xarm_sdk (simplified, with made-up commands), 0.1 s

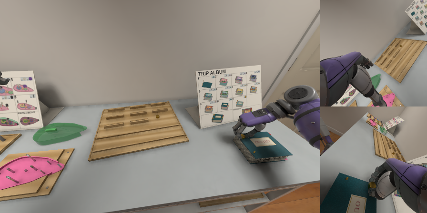R 561 -294 59, 1 0 -100, 0 100 0, 13, tips 15 33 124, 24 62 125, 6 60 125, -10 42 56. L 290 380 362, 0 0 -100, -100 0 0, 96, tips 15 12 123, 21 -106 124, 4 -106 125, -13 -107 122. Base. Head 9 36. Camera 188 15 452, 79 13 -59, 16 -99 0
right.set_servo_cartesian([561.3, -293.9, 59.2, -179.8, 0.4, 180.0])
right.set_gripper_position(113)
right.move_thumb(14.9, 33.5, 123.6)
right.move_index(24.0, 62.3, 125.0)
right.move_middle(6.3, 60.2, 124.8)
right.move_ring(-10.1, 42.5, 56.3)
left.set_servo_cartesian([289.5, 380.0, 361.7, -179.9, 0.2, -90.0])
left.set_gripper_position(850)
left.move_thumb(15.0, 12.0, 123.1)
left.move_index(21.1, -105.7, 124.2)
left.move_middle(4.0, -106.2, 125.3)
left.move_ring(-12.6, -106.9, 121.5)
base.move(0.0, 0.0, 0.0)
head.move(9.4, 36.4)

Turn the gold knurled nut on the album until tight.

right.set_servo_cartesian([560.2, -294.1, 55.2, -179.7, -0.1, 174.0])
right.set_gripper_position(5)
right.move_thumb(16.9, 54.4, 115.6)
right.move_index(22.4, 52.8, 121.8)
right.move_middle(6.0, 50.3, 120.0)
right.move_ring(-10.1, 42.8, 55.9)
left.set_servo_cartesian([290.0, 379.7, 361.8, -179.9, 0.2, -90.0])
base.move(0.1, -0.1, 0.0)
head.move(9.3, 36.4)
